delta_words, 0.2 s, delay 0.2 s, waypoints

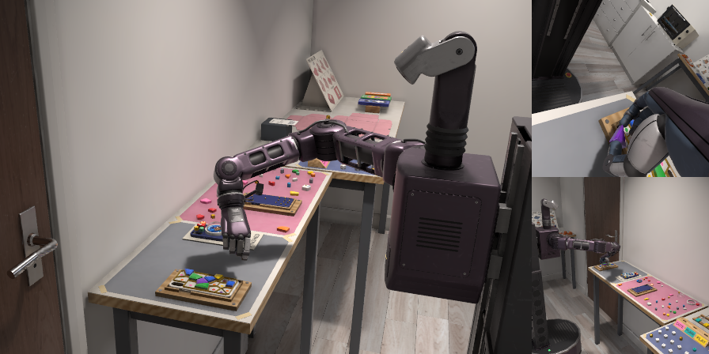R -40 621 1165, 1 100 -1, 26 -1 -97, 11, tips 14 22 90, 14 55 91, 6 36 60, -8 34 54, -18 33 49. Base. Camera 1500, 1 34 94, 100 -3 0

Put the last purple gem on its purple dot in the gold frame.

R left 33 down 11 near 89 ccw 22 close 1t500501500i500499500m500500501r500500500l499500500 B500500500
